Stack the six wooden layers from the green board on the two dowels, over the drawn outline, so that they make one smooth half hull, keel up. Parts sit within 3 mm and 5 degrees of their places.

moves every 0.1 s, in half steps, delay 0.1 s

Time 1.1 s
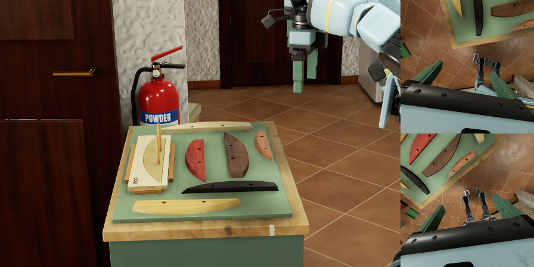C520 R563596702500600500538500592110e604576756 L555600613500600500538501592110e595568551

hold
B500500497
B500501488
B499502476
B499504463
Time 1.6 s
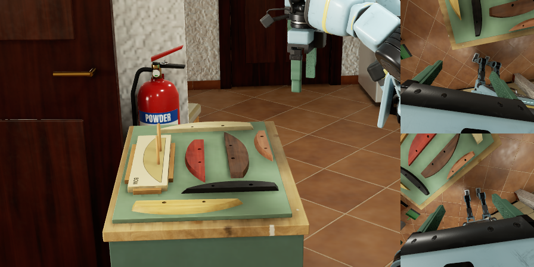C520 R564596704500600500540500591110e605576757 L554600615500600500540501592110e594568552

B498505452
B498505443
B498506436
B498507430
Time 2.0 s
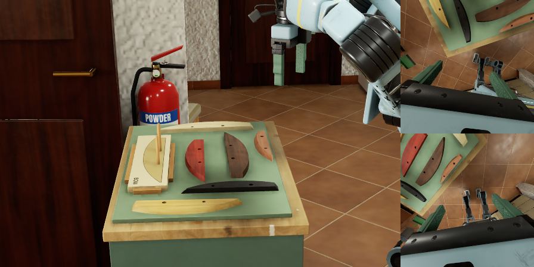C520 R570596715500600500552500586110e618576762 L548600628500600500552501586110e579568561

B498507425
B498507423
B498507423
B498507424
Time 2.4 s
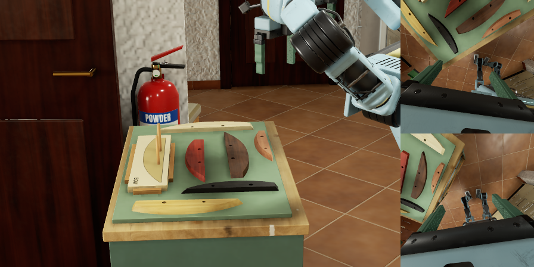C520 R585596733500600500572500570110e640576767 L542600655499600500571501570110e558568579

B498507428
B498506433
B498505441
B498504450
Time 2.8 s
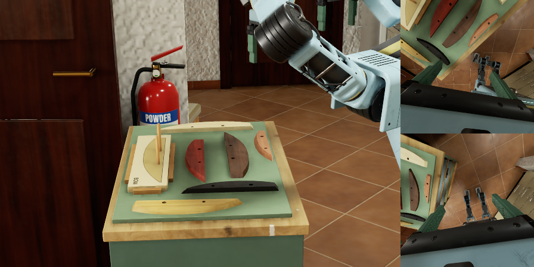C520 R599596744500600500583500555110e663576767 L542600675499600500583501555110e542568602

B499504461
B499503472
B499502484
hold
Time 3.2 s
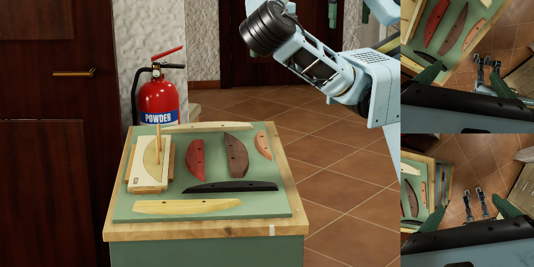C520 R610596751500600500590500544110e675576765 L544600690499600500590501544110e535568616

hold
hold
hold
L496498499500502500460
L491498498500504500460
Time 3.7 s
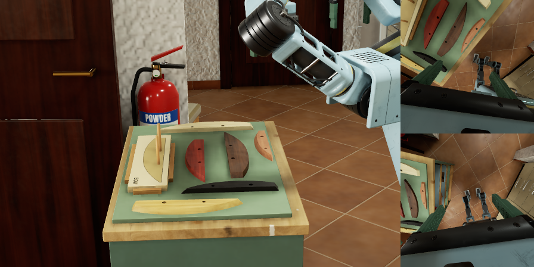C520 R610596751500600500590500544110e676576764 L545600690499600500590501544110e534568617

L482516496500508500460
L472540496500512500467
L467566494500516500500
L467586494500518500500
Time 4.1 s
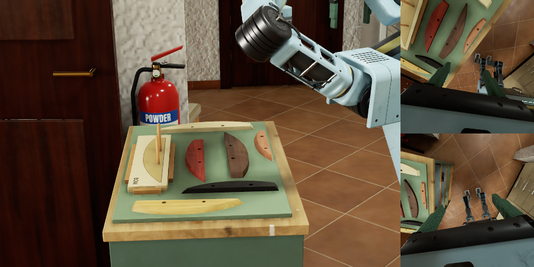C520 R610596751500600500590500543110e676576764 L541604689499600500592501539068e531572616

L467594494500518500500
L465592496500516500500
L465592496500516500500
L465594496500516500500
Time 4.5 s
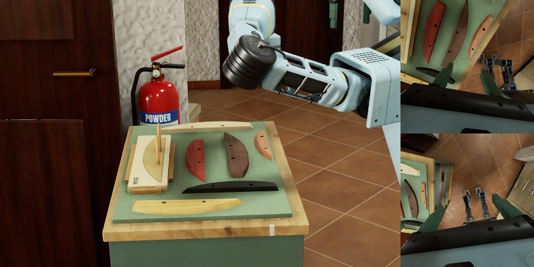C520 R610596751500600500590500543110e676576764 L533623688500600500596500526064e523589614

L467594494502516501500
L467594494502518501500
L465594496500518500500e494640511
L465590496500516500500e509592495
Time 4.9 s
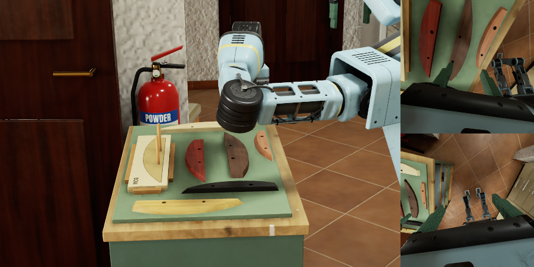C520 R610596751500600500590500543110e676576764 L526644687500600501599500514064e518617615

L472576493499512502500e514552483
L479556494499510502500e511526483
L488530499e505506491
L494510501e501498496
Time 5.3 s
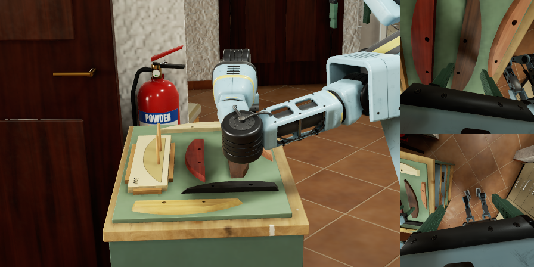C520 R610596751500600500590500543110e676576764 L520661686500600500600500503064e520631613

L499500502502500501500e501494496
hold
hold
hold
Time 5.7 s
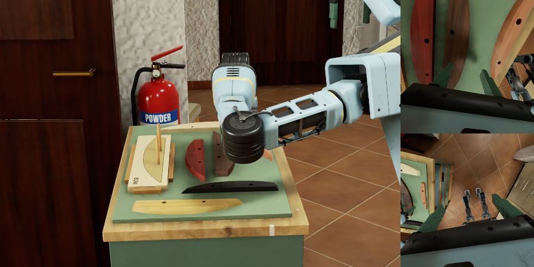C520 R610596751500600500590500543110e676576764 L519662686500600500600500503064e520630612

hold
L494498501
L490498503
L479504507
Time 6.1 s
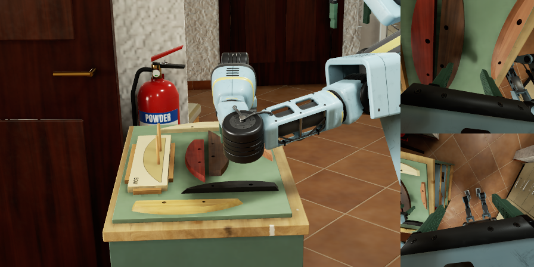C520 R610596751500600500590500543110e676576764 L518662686500600500600500503064e520630612

L470508509500502500500
L468510508
L474512507500502500500
L486510504
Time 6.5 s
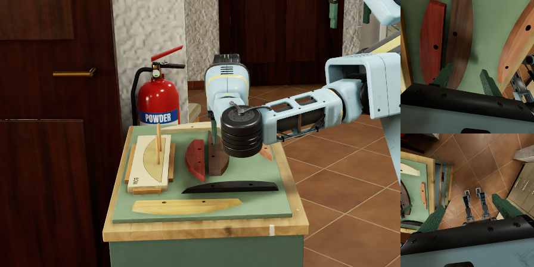C520 R610596751500600500590500543110e676576764 L513664688500600500600500502064e519627613

hold
hold
hold
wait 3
L499496502500500500460
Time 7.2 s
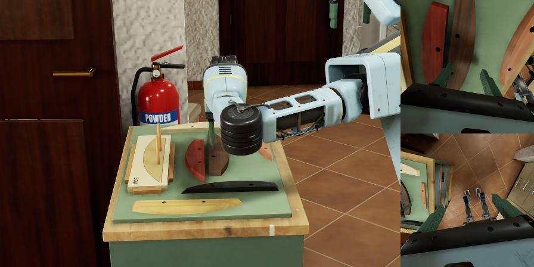C520 R610596751500600500590500543110e676576764 L512665688500600500600500501064e519625613

L496494502500500500460
L490486503500500500460
L488480503500500500460
L486482504500502500469
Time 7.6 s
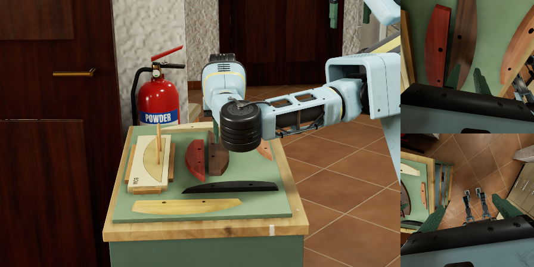C520 R610596751500600500590500543110e676576764 L510662689500600500600500501024e519624613

L485490503
L483504505
L483518505
L488520503
